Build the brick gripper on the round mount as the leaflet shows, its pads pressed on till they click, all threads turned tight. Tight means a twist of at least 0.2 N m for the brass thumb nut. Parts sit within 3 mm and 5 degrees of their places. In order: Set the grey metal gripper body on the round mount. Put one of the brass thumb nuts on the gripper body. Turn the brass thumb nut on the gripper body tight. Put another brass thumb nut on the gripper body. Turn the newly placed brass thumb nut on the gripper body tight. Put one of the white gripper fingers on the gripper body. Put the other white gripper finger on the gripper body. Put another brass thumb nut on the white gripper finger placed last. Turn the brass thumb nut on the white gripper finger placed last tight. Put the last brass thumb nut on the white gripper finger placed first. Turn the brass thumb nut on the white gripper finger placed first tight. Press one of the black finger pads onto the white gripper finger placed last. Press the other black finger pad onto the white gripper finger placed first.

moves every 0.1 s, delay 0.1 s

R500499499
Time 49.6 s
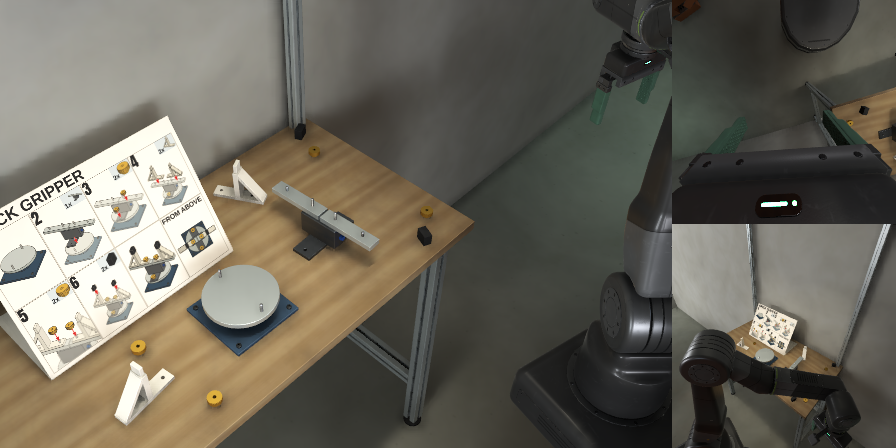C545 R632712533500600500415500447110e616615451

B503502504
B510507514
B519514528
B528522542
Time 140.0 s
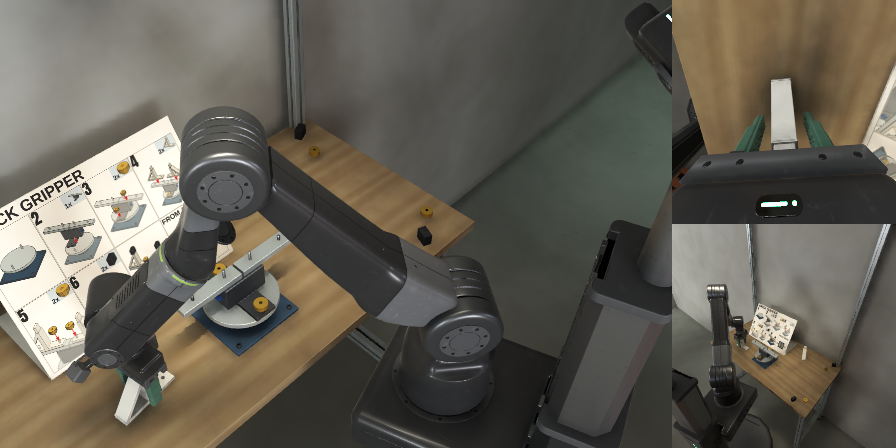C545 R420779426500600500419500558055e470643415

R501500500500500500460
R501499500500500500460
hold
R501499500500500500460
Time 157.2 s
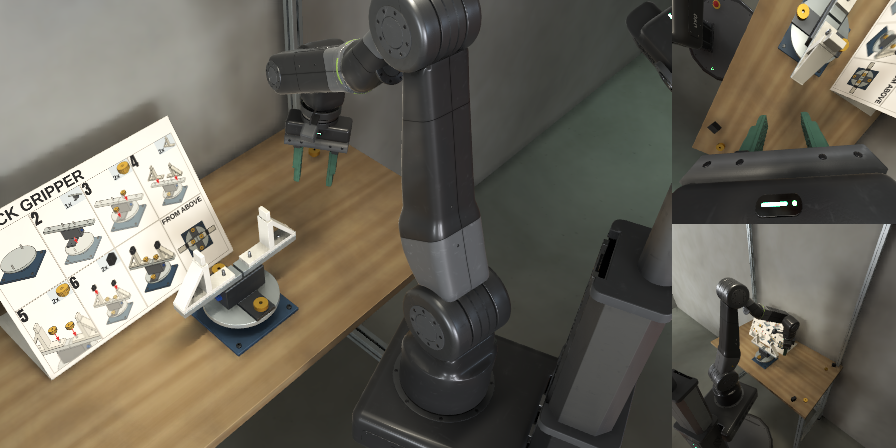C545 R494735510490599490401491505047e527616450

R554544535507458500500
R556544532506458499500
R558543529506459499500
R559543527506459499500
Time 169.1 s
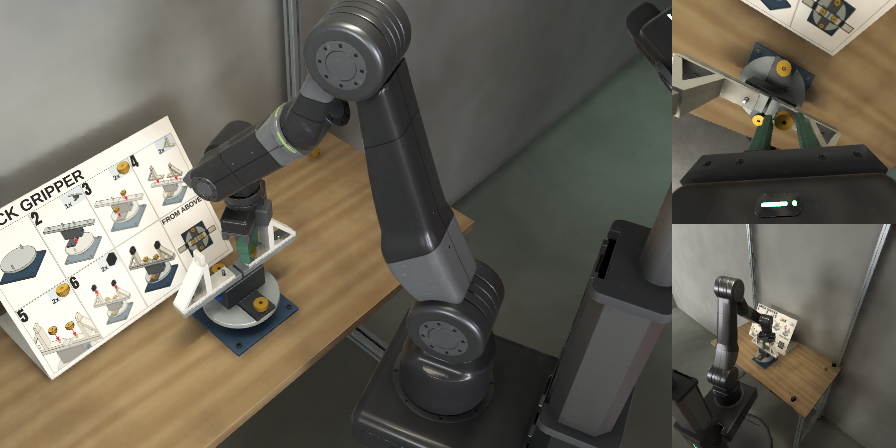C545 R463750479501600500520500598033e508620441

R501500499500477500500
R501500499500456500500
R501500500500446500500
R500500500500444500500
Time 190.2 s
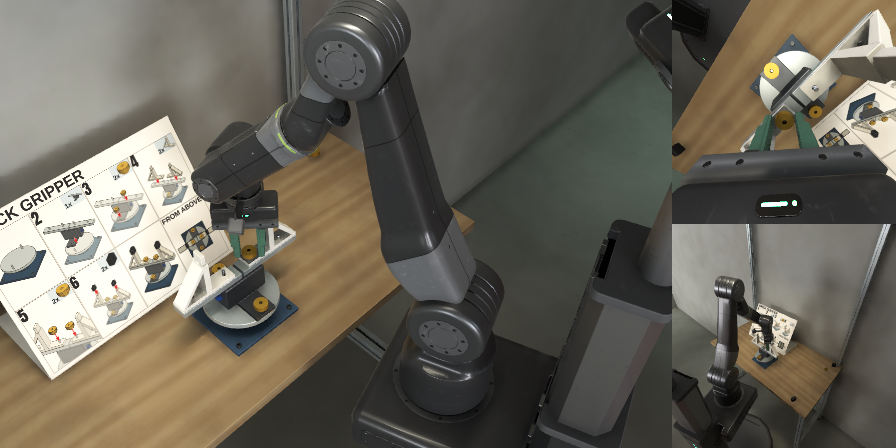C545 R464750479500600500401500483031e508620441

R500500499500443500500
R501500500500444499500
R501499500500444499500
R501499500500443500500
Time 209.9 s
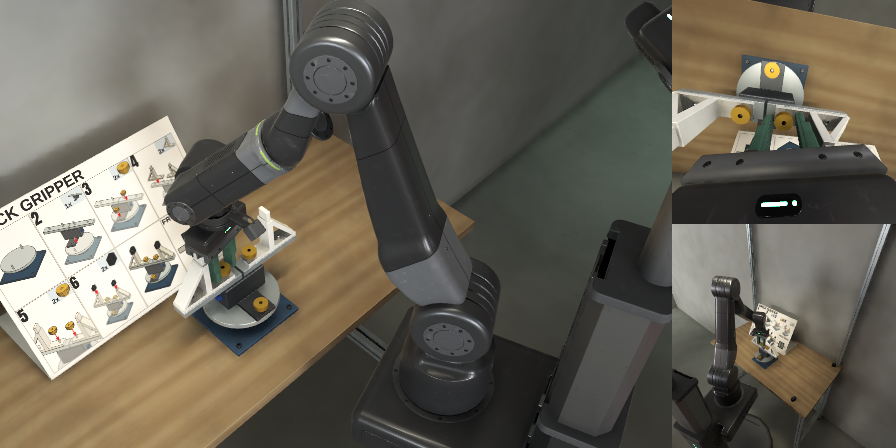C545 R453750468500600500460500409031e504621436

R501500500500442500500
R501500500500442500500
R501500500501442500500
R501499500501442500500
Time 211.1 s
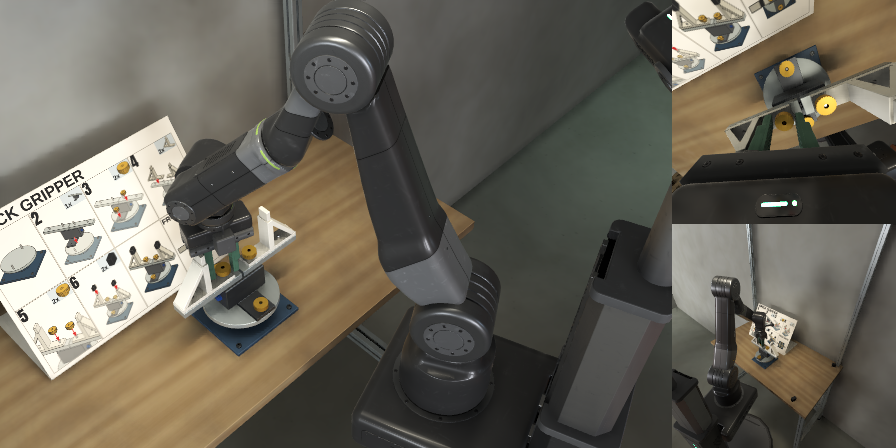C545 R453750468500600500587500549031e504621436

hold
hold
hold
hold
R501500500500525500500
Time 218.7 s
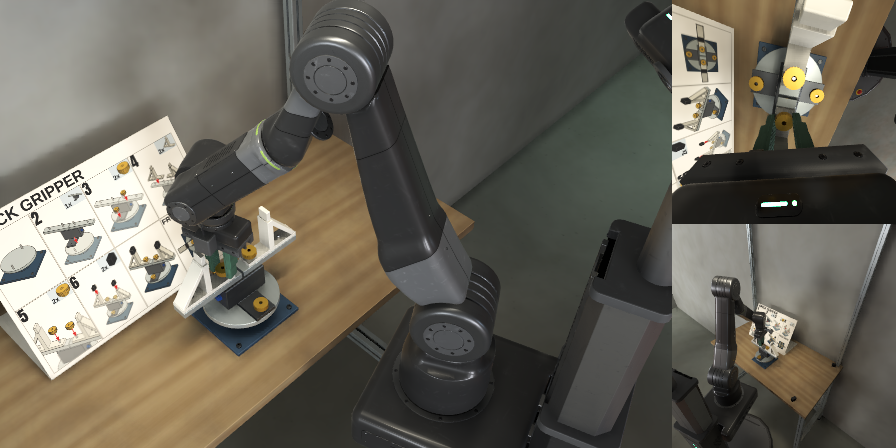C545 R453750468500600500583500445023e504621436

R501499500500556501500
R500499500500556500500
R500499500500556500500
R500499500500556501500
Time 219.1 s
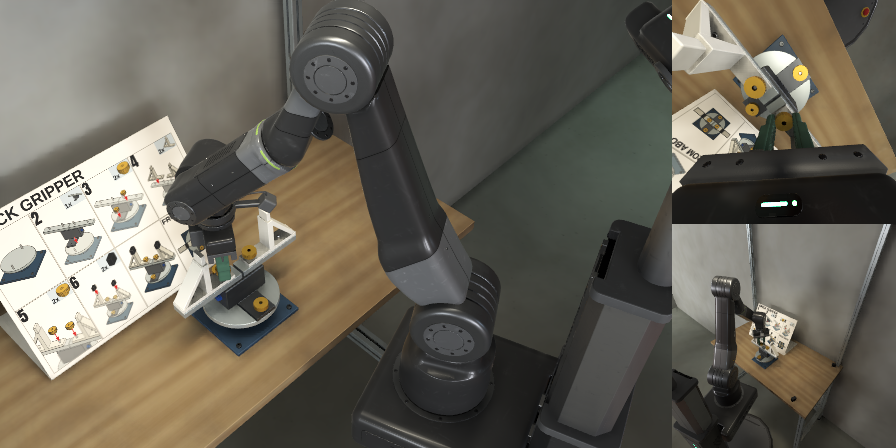C545 R453750468500600500524500403023e504621436

R500499500500556501500
R500499500500556501500
R500499500500556501500
R500499500500556501500
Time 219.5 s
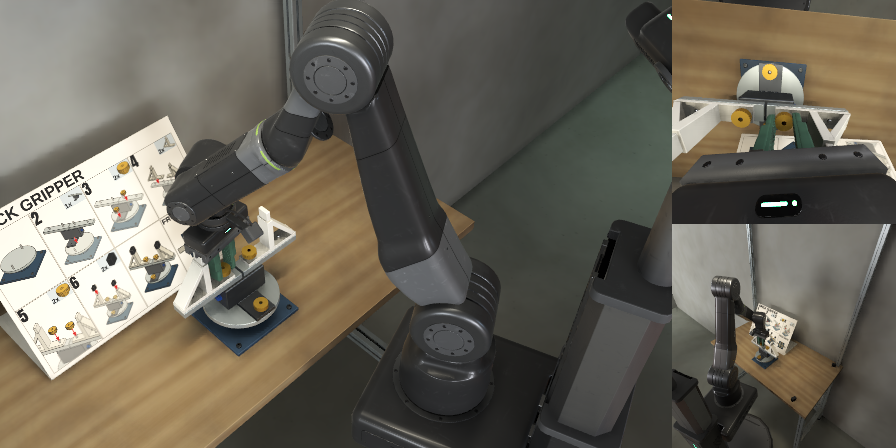C545 R453750468500600500435500424023e503621436

R501499500500556501500
R501499500500556501500
R501499500500556501500
R501499500500556501500
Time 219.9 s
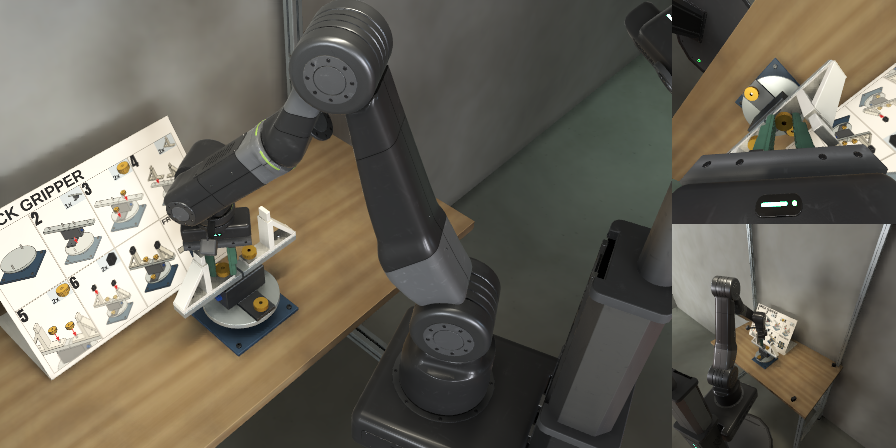C545 R453750468500600500400500498023e503621436

R501499500500556501500
R501499500500556501500
R501499500500556501500
R501499500500556501500
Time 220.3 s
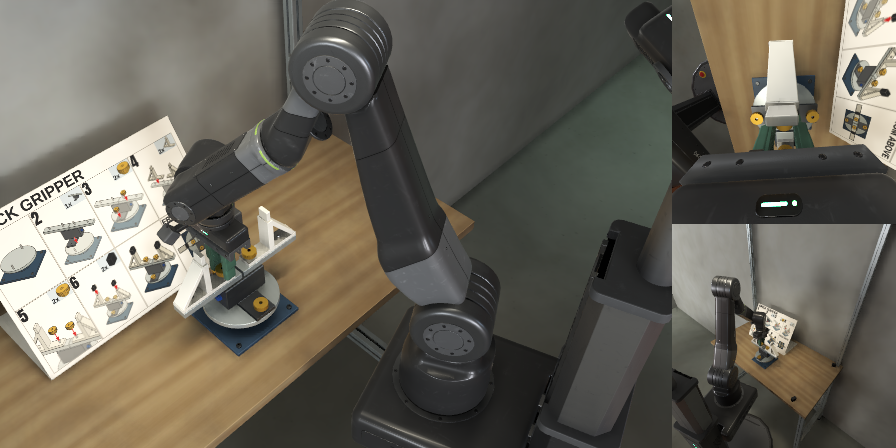C545 R453750468500600500432500574023e503621436

R501499500500556501500
R501499500500552501510
R501499500500533500508
hold
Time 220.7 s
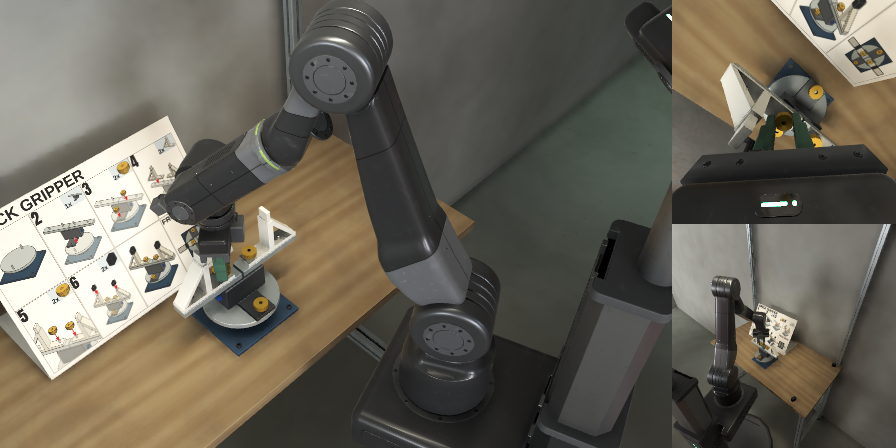C545 R453750468500600500503500600023e503621436

hold
hold
hold
hold
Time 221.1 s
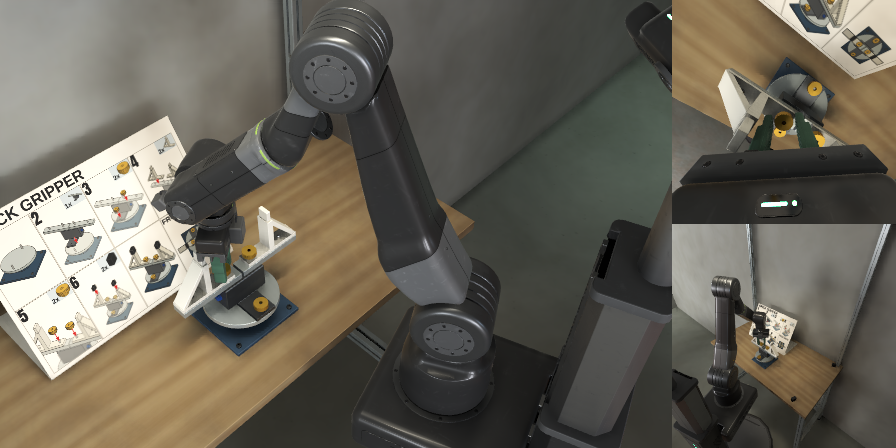C545 R453750468500600500507500600031e503621436

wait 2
R501499500500477500500
R501499500500453500500
R501499500500445500500
R501500500500444500500
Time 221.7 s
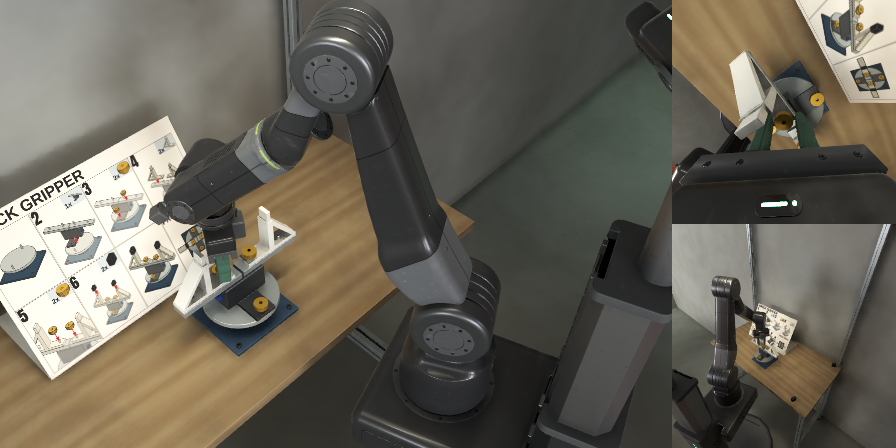C545 R453750468500600500463500593031e503621436

R501500499500444501500
R501500499500444500500
R501499500500444500500
R500499500500444500500
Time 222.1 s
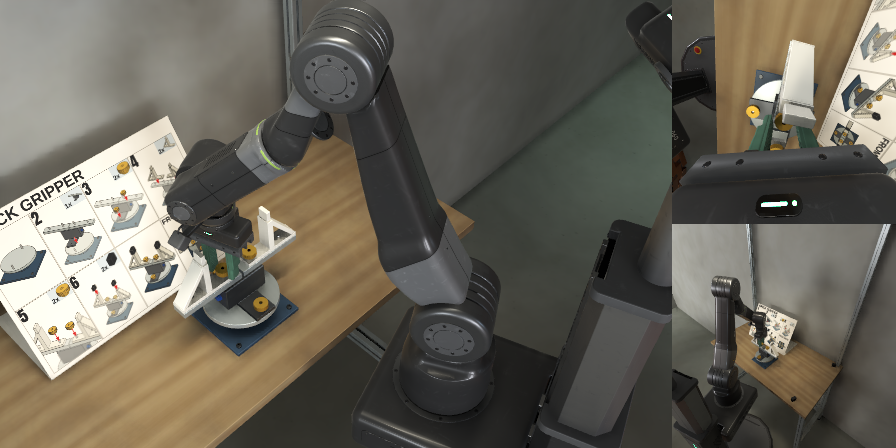C545 R453750468500600500406500534031e504621436

R501499500500444500500
R501500500501444500500
R501500500500444500500
R501499499500444500500
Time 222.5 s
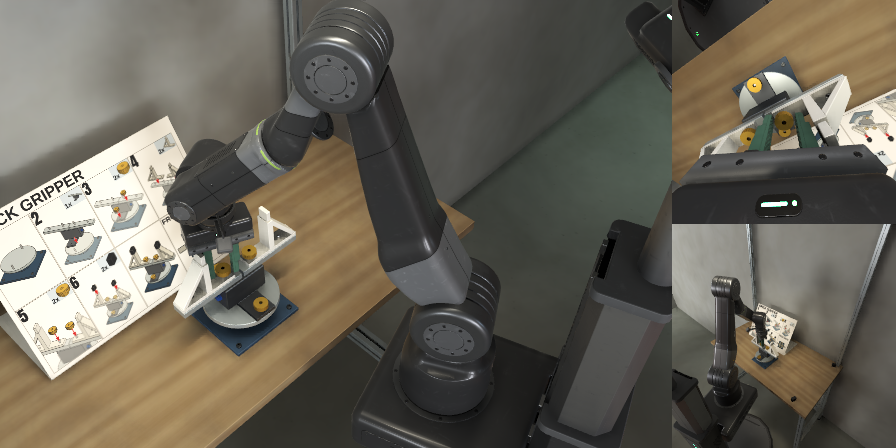C545 R453750468500600500412500452031e504621436

R501499500500445500500
R501499500501444500500
R501500500501444500500
R501500499500444500500
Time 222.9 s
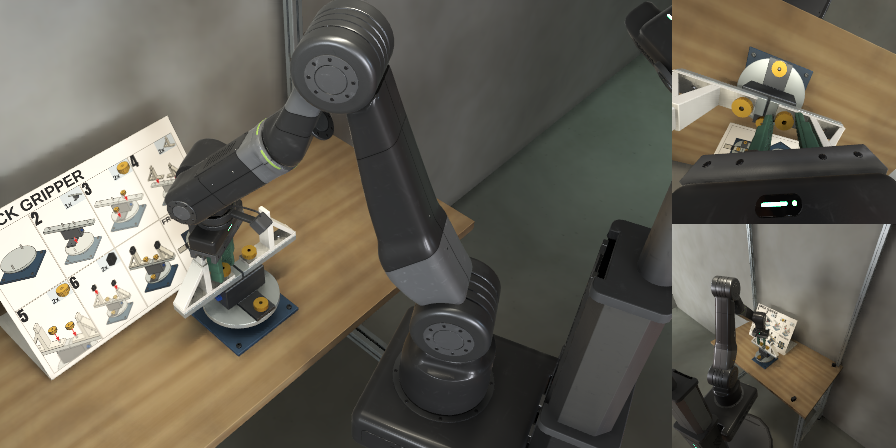C545 R453750468500600500478500403031e504621436

R501500500500444500500
R501499500500444500500
R501499500501444500500
R500499500501444500500
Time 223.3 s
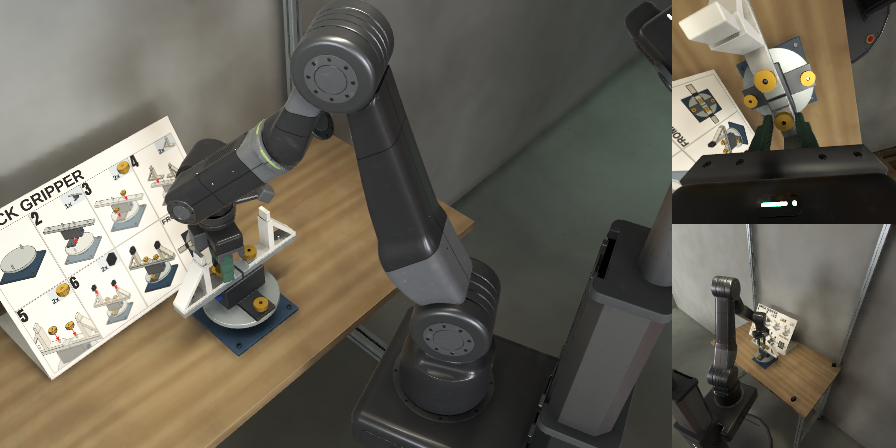C545 R453750468500600500558500419031e504621436

R501500500500444500500
R501500500500444500500
R501499500501445500500
R501499499501444500500
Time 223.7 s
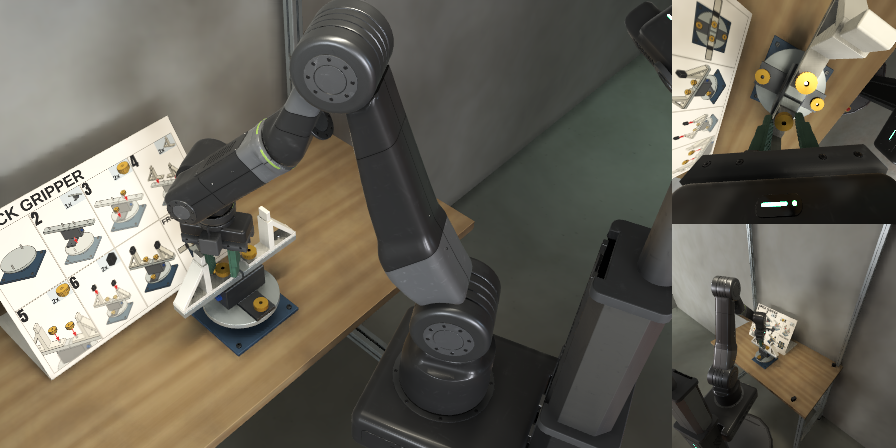C545 R453750468500600500599500489031e504621436

R501499499500444500500
R501500500500448500469
R501500500500468500500
R501499500500489500500
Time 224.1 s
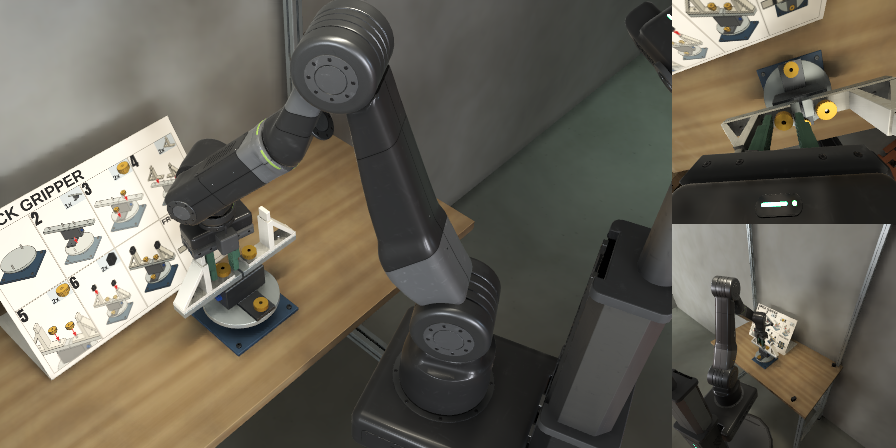C545 R453750468500600500578500562031e504621436

R500499500500498500500
hold
hold
hold
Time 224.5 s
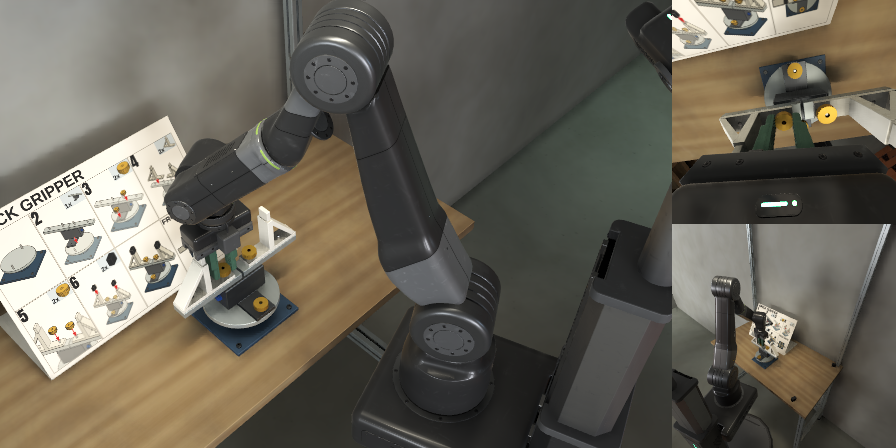C545 R453750468500600500576500565023e504621436

hold
R501500500500524500500
R501500500500547500500
R501500500500555500500
R501500500500556500500
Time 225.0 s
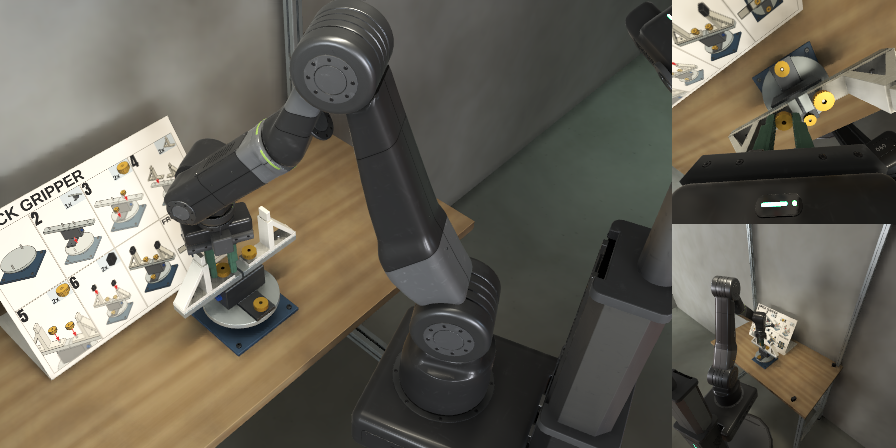C545 R453750468500600500597500526023e504621436

R501500500500556500500
R501500500500556500500
R501500500500556501500
R501500500500556501500
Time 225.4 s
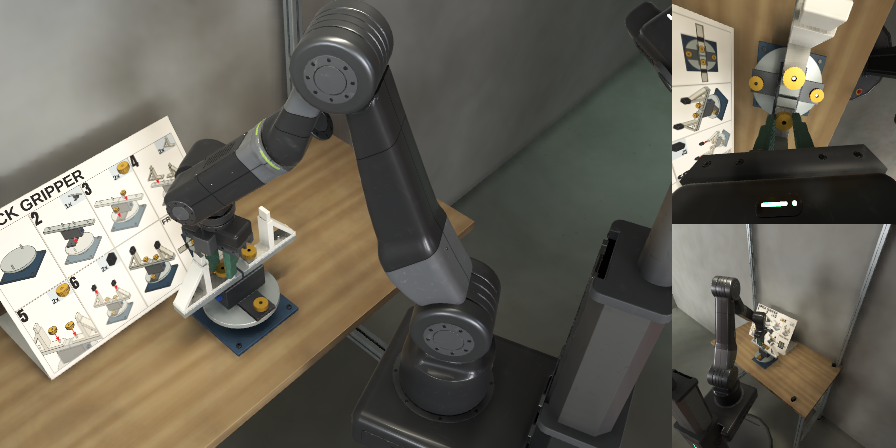C545 R453750468500600500589500454023e504621436

R501500500500556500500
R501499500500556500500
R501499500500556500500
R501499500500556500500
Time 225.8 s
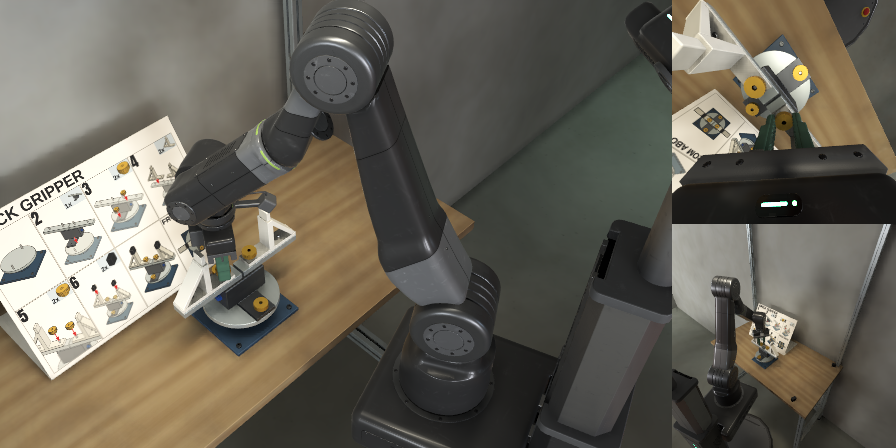C545 R453750468500600500514500401023e504621436

R501499500500556501500
R501499500500556501500
R501499500500556501500
R501499500499556501500
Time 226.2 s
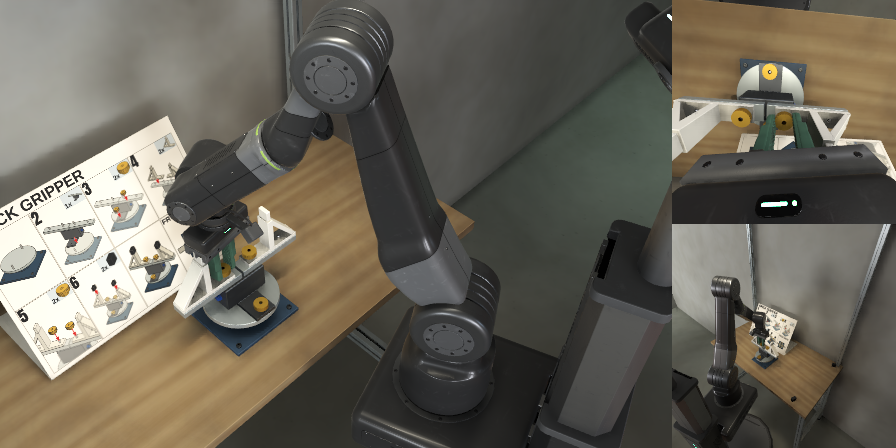C545 R453750468500600501435500424023e504621436

R501499500499556501500
R501499500500556500500
R501499500500556500500
R501499500500556501500
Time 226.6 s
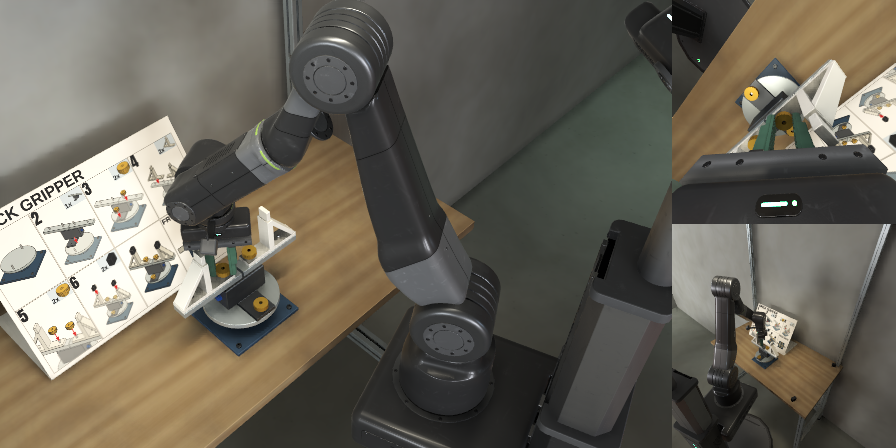C545 R453750468500600500400500498023e503621436

R501499500500556501500
R501499500500556501500
R501499500500556501500
R501499500500556501500
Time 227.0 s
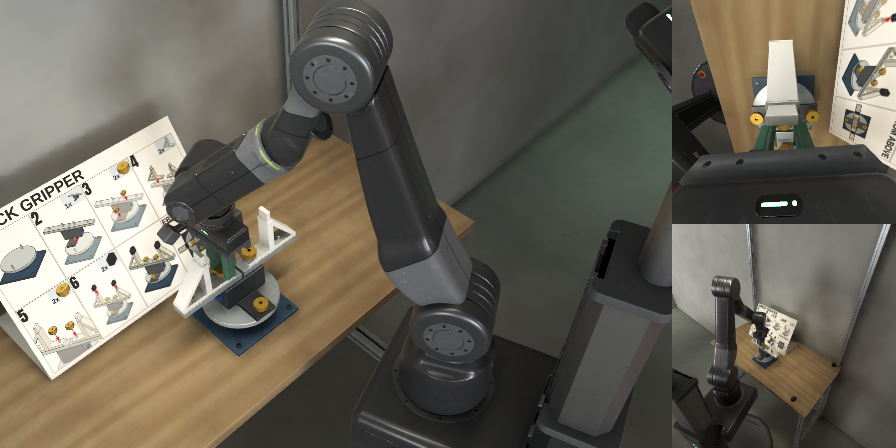C545 R453750468500600500432500574023e503621436

R501499500500556500500
R501499500500552500510
R501499500500532500508
R501499500500512500500
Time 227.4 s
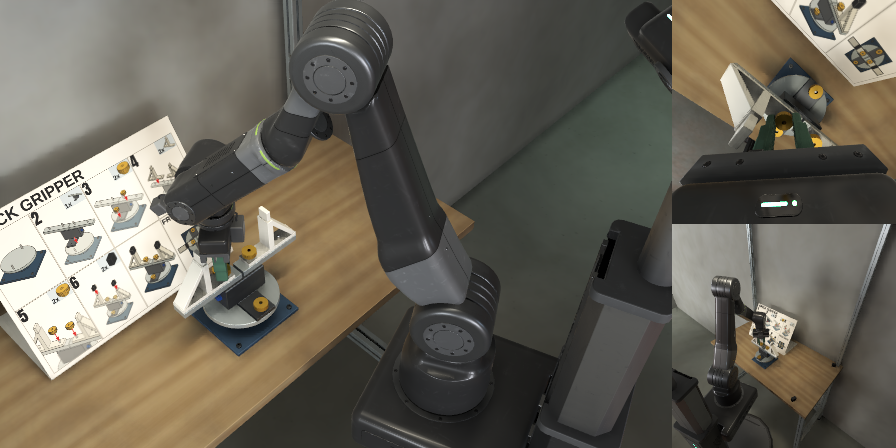C545 R453750468500600500497500600023e503621436

hold
hold
hold
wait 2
R501499500500476500500
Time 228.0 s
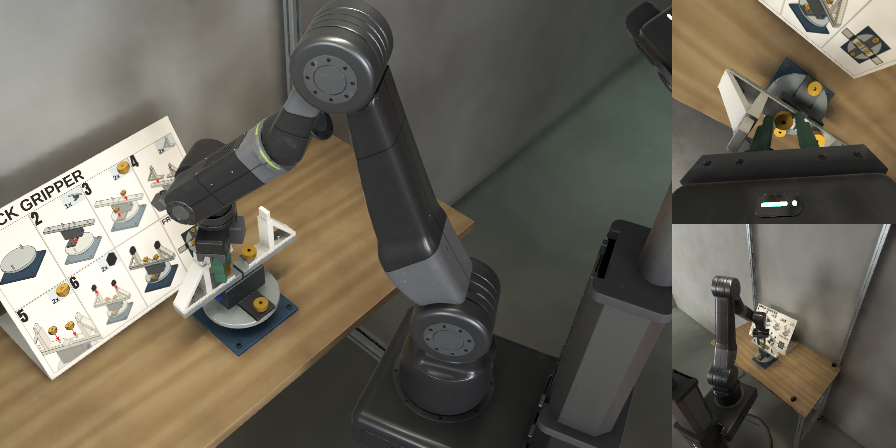C545 R453750468500600500508500600031e503621436

R501499500500452500500
R501500500500444500500
R501500499500443500500
R501499499500443500500
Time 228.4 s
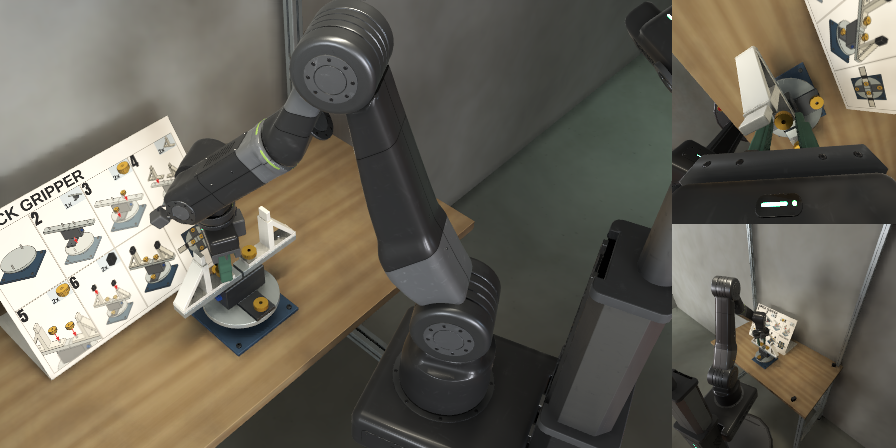C545 R453750468500600500453500588031e503621436

R501499500500444500500
R501500500500444500500
R500500500500443500500
R501499500500443500500
